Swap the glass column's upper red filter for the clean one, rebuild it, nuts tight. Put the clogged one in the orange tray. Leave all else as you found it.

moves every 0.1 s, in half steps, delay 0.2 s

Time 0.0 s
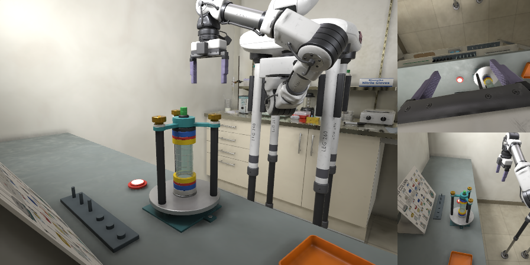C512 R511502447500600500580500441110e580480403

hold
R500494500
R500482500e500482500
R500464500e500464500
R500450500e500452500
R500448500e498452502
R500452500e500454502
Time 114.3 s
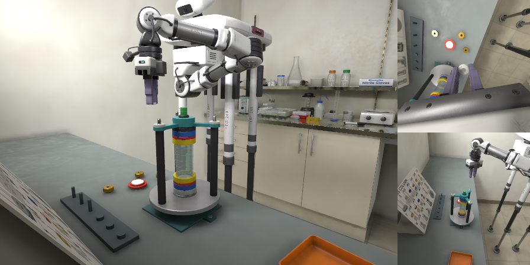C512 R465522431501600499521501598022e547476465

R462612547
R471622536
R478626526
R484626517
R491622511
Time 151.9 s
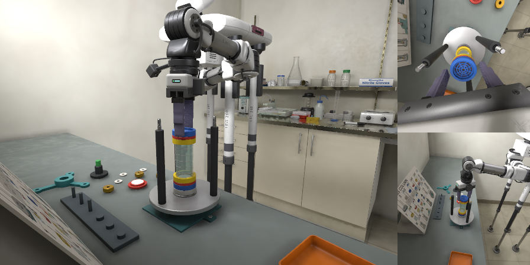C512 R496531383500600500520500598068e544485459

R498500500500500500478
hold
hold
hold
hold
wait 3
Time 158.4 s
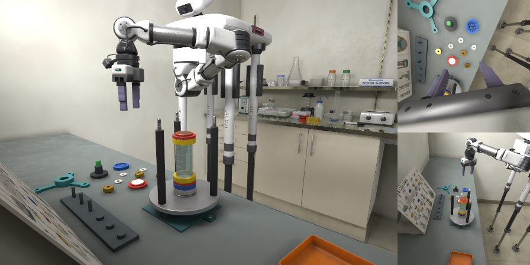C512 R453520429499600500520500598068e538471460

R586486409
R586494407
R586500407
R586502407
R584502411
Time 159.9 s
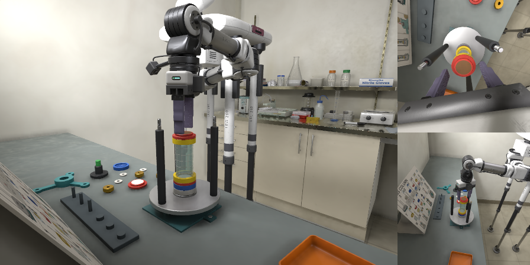C512 R496532383500600500520500598068e544485459

hold
R500500500500500500478
hold
hold
hold
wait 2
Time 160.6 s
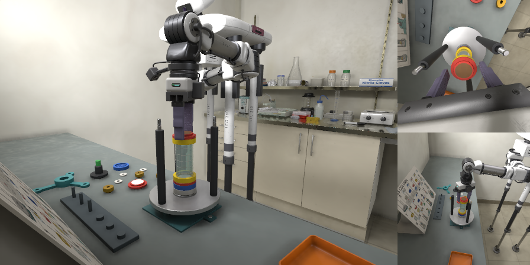C512 R496533383500600500520500598055e544486459

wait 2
R500486500
R500472500
R500452500
R500438500
R500424502
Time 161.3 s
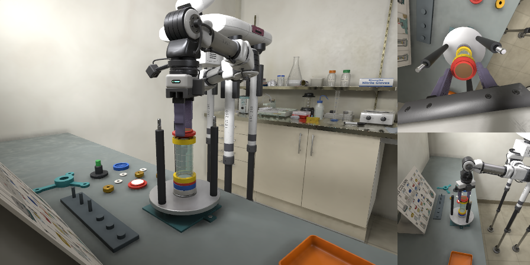C512 R496529383500600500520500598054e543483459

R500418502
R500426500
R498444500
R500470500
hold
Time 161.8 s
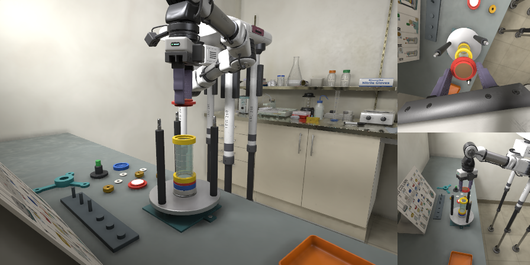C512 R496511383500600500520500598054e539474459

hold
R500500500
hold
B501504501
B504511504
B507519507
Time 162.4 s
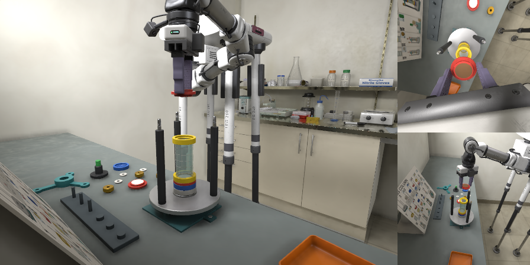C512 R496508383500600500520500598054e539474459

B510526509
B512532511
B513536513
B514539514
B515541514
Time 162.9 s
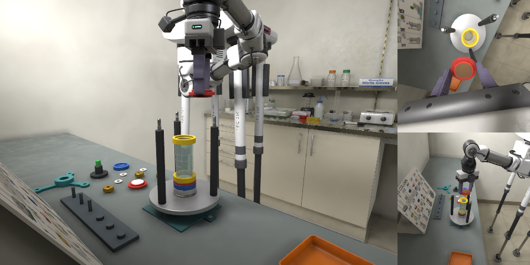C512 R511508369500600500517500599054e551474447

B515541514
B514539514
B513536513
B512531511
B509525509
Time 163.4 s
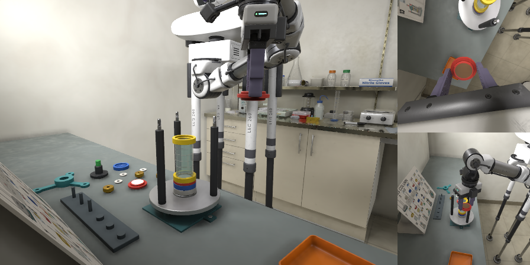C512 R534508350500600500512500599054e569474430

B507518506
B504511504
hold
hold
hold
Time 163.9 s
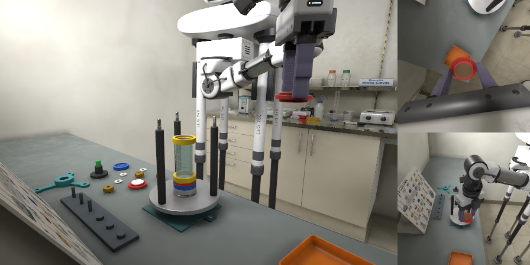C512 R543508343500600500510500600054e577474423

hold
hold
hold
hold
R507520493
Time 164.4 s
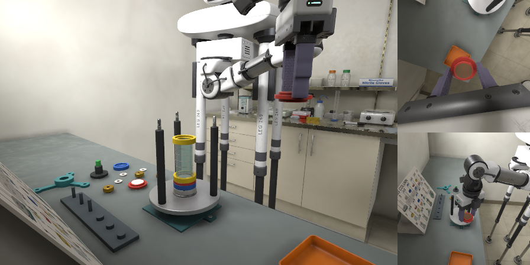C512 R543508343500600500510500600054e577474423

R513544485
R522572476
R527588468
R531602465
R531608463
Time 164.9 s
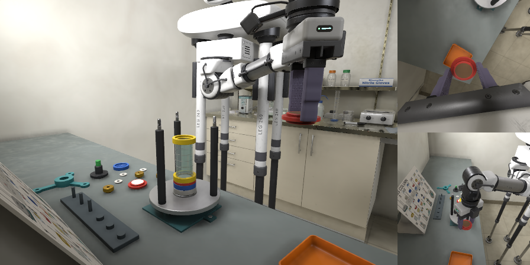C512 R547521339500600500510500600054e578480421

R531612463
R531614463
R529610466
R525604470
R518584479
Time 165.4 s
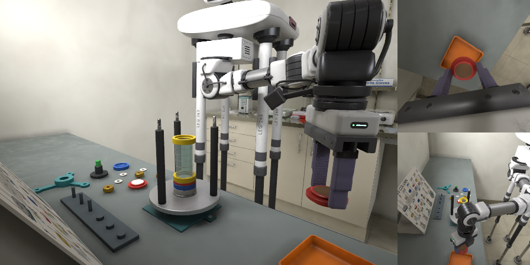C512 R555550329500600500510500600054e577495417

R511564487
R505532494
R500512498
hold
hold
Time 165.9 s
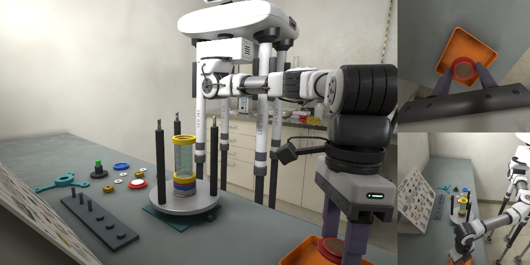C512 R558564326500600500510500600054e575502415

R506520503
R510540503
R508552503
R504546500500498500500
R500536500
R500524500
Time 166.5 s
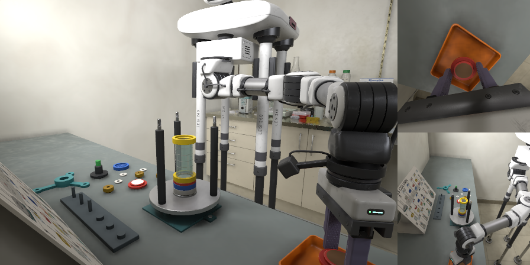C512 R559572327500600500510500600054e575507415

R500512500
hold
hold
R500504500500500500514
hold
hold
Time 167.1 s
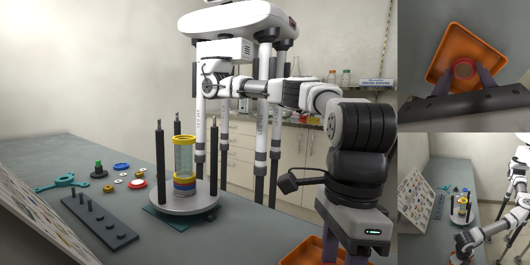C512 R559576327500600500509500600054e575508415

hold
hold
hold
R500488500
R500470500
R500444500500500500504
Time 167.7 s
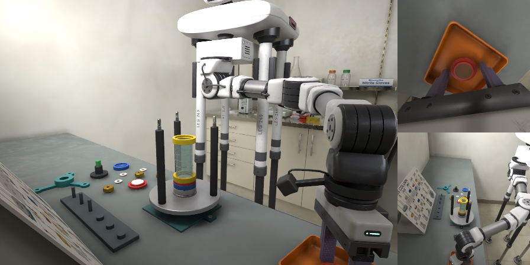C512 R559576327500600500509500600068e575508415

R498422502
R496404504
R494394505
R491388507
R489386509
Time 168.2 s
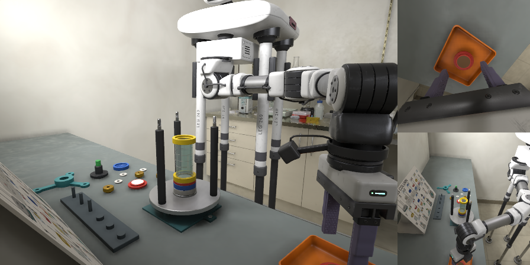C512 R558558327500600500509500600072e576497416

R489386509
R487386509
R487388509
R487392509
R489404509
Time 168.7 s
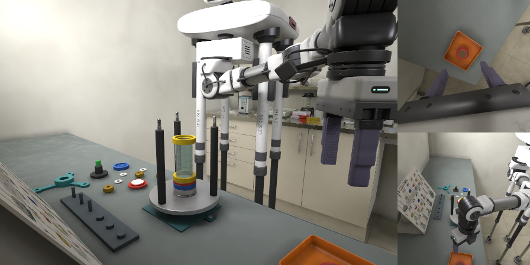C512 R556528329500600500509500600072e573483417

R491422507500502500500
R494450505
R496476502
hold
hold
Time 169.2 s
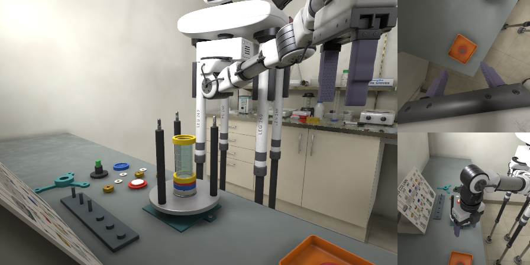C512 R553508331500600500510500600072e569474416

hold
B499498499
B497493497
B494485495
B492477492
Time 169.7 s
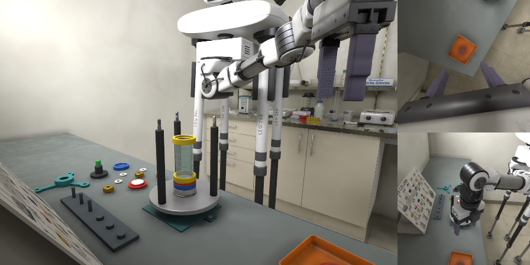C512 R552508332500600500510500600072e568474417

R498498502500500500500 B489471489
B487466487
B485462486
B484460485
B484459484
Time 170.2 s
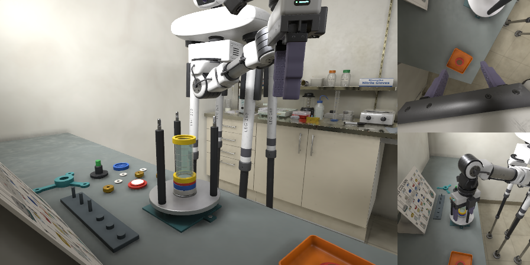C512 R534508345500600500514500599072e553474430

B484460485
B486464486
R502500500 B488468488
B490474490
B492481493
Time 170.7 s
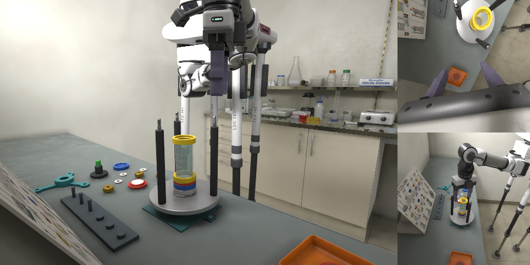C512 R511508364500600500519500598072e535474447

B495489495
hold
hold
hold
hold
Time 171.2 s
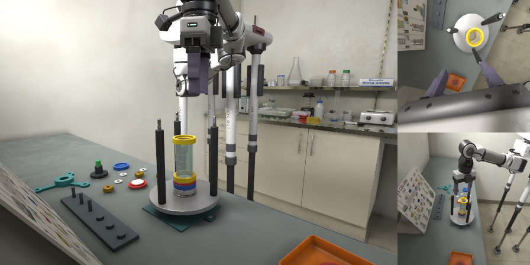C512 R506508369500600500521500598072e530474452

hold
R485502515
R465506531
R443508551
R428510568
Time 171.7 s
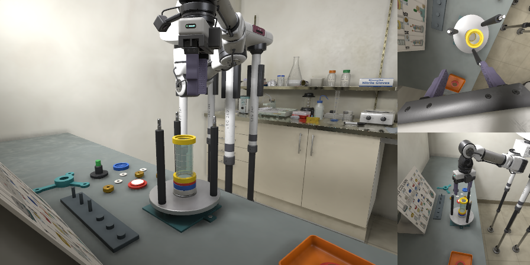C512 R502509372500600500521500598072e532474453

R417512579
R413514583
R408514584
R409514582
R417520575
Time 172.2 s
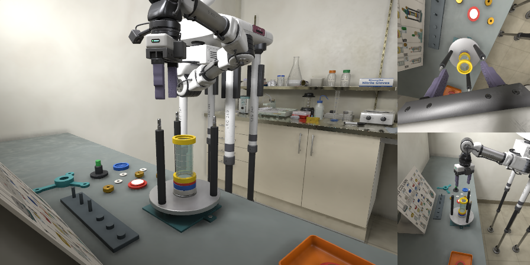C512 R481512391500600499521500598072e539473458

R430532564
R441556553
R450582544
R461604533
R472616524
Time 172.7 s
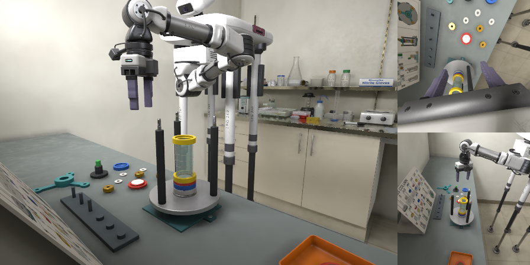C512 R464524407500600500520500598072e538476456

R483622517500498500500
R487622511
R492620505
R496612504
R498592502
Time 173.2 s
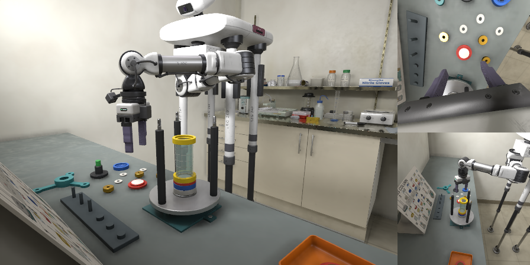C512 R459555411500600500520500598072e538490453

R498566500
R500534500
R500512500
hold
hold
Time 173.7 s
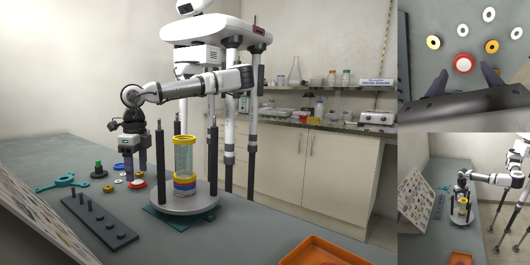C512 R458570412500600500520500598072e538497451

hold
hold
R502498498
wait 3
R498518502
R498534502
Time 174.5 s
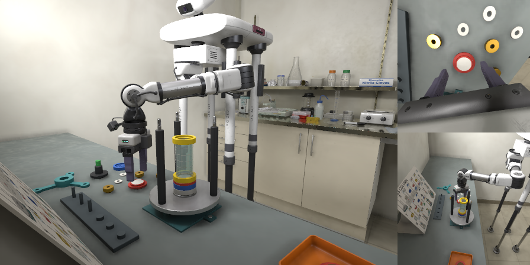C512 R459570412500600500520500598072e538497451

R498538502
R500528500
R500516500
hold
hold
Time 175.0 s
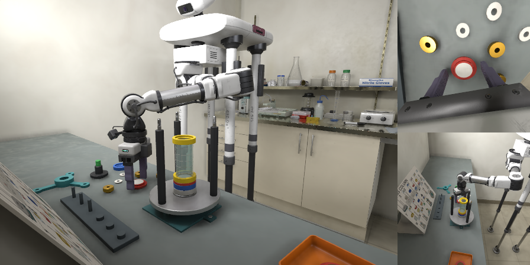C512 R458577412500600500520500598072e538501451

R500500500500500500474
hold
hold
hold
hold
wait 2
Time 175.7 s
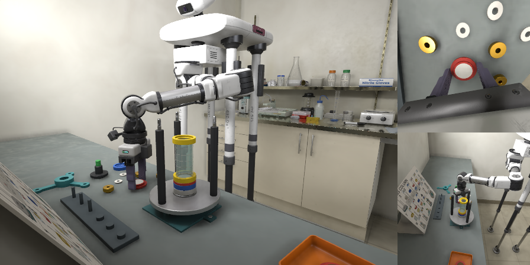C512 R458577412500600500520500598054e538501451

hold
R500476500
R502448500
R502416500
R502396498
R504380496
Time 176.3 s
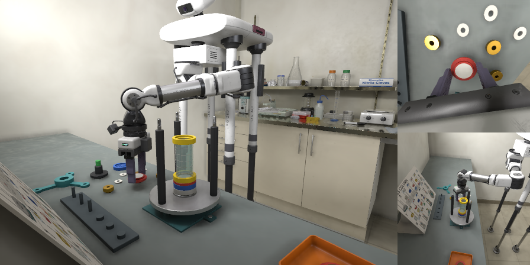C512 R459567412500600500520500598054e538496452

R508374495
R513372493
R517374487
R526378480
R534386475
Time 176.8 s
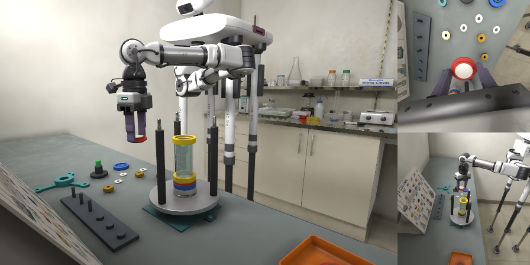C512 R461535410500600500520500598054e539480455

R545408466
R556434457
R571466446500500500500
R582488437
R593500428
